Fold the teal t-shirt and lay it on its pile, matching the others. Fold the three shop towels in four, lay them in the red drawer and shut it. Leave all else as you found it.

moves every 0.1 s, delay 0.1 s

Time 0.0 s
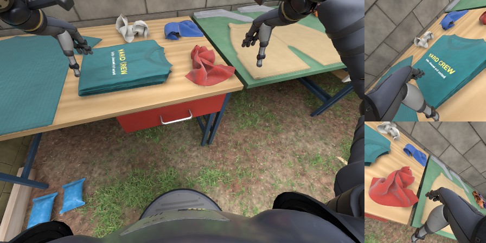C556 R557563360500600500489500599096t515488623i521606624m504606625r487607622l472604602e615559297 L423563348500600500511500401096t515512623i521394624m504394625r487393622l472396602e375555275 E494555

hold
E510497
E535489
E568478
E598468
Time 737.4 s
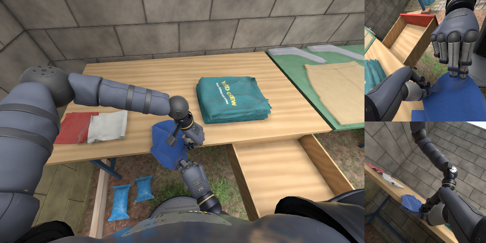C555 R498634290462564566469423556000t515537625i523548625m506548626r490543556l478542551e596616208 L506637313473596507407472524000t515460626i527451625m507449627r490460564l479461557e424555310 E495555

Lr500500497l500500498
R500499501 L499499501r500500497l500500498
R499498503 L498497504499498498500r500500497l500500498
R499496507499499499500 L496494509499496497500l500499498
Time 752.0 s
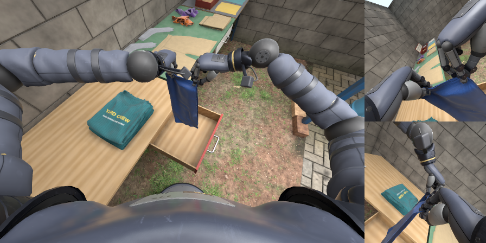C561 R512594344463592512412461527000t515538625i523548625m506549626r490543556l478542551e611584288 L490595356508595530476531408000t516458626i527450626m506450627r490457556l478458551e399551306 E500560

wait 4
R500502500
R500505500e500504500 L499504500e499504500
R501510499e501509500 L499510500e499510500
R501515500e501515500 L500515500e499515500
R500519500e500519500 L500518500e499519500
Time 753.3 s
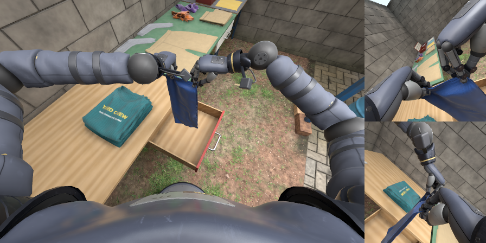C561 R512596344463592511412461527000t515538625i523548625m506549626r490543556l478542551e611584287 L490597356508595530476531408000t516458626i527450626m506450627r490457556l478458551e399550306 E500560

R501518499e501518500 L499518500e499518500
R500520500e500520500 L499520500e499520499
R500519500e500519500 L499519500e499520500
R500519500e501519500 L499519500e500519500
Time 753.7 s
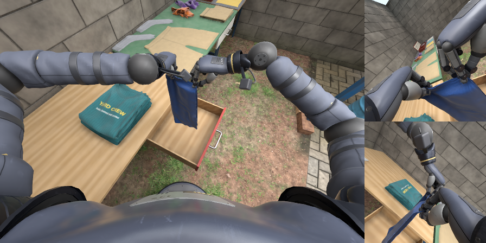C561 R512596344463592512412461527000t515538625i523548625m506549626r490543556l478542551e611584287 L490597356508595530476531408000t516458626i527450626m506450627r490457556l478458551e399551306 E500560

R501520500e501520500 L500521500e500520500
R501521500e500521500 L500521500e500521500
R501520500e500520500 L500519500e499520500
R500520500e500520500 L499519500e499520499
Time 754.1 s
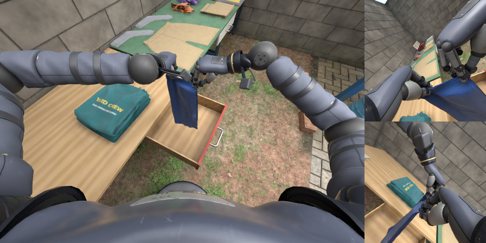C561 R512596344463592512412461527000t515538625i523548625m506549626r490543556l478542551e611584287 L490597356508595530476531408000t516458626i527450626m506450627r490457556l478458551e399550306 E500560

R500519500e500520500 L499520500e499520499
R500519500e500520500 L499520500e499520500
R501519500e501519500 L500519500e500519500
R501519500e501519500 L500519500e500519500
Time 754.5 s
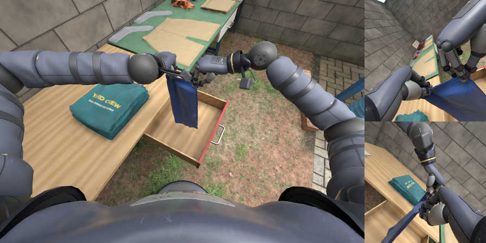C561 R512596344463592512412461527000t515538625i523548625m506549626r490543556l478542551e611584287 L490597356508595530476531408000t516458626i527450626m506450627r490457556l478458551e399551306 E500560

R501520500e501520500 L500520500e499520500
R500521499e500521500 L499521500e499522499
R500520499e500521500 L499520500e499521499
R500516500e500519501 L499517500e499518500
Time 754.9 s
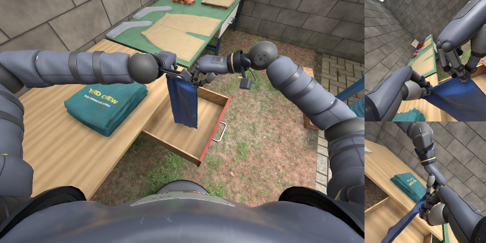C561 R512596344463592512412461527000t515538625i523548625m506549626r490543556l478542551e611584287 L490596356508595530476531408000t516458626i527450626m506450627r490457556l478458551e399550306 E500560

R501511500e500514502 L500511500e499513500
R501506500e501507501 L500505500
Re500502500
hold
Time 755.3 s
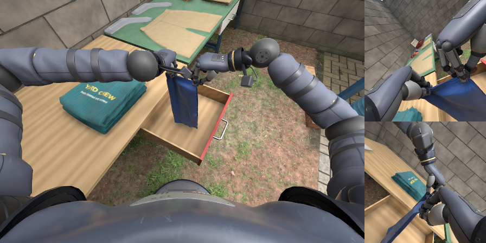C561 R512594344463592512412461527000t515538625i523548625m506549626r490543556l478542551e611584288 L490594356508595530476531408000t516458626i527450626m506450627r490457556l478458551e399550306 E500560

hold
hold
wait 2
R503501505 L502500506
R506503511500501499500 L504500513500501500500
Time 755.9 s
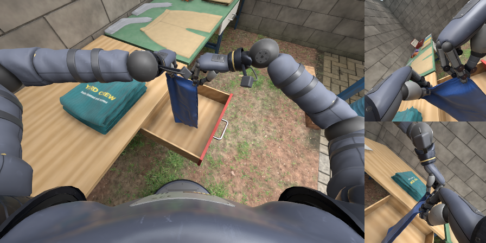C561 R512594344463592512412461527000t515538625i523548625m506549626r490543556l478542551e611584288 L490595356508595530476531408000t516458626i527450626m506450627r490457556l478458551e399551306 E500560

R508505516499502499500 L506501518
R508506517499503499500 L506501519500501500500
R506507512 L504501514500502500500
R503508505500502499500 L501502507
